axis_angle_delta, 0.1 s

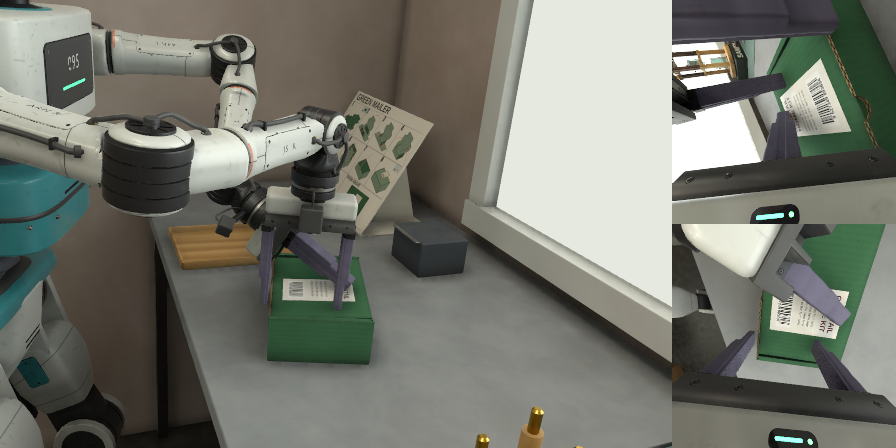R 506 -121 88, -4 0 -100, 100 -1 -4, 100. L 577 -60 90, 79 -39 -48, -42 22 -88, 0. Base. Camera 473 -989 536, 8 93 -35, 99 -6 8

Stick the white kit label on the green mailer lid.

right position: -0.1 -0.2 -0.6; rotation: -0.07 0.95 -0.29 1.1
left position: -2.9 0.0 -0.7; rotation: -0.16 0.99 0.00 0.7; gripper: 0.0
base: 0.0 0.0 0.0
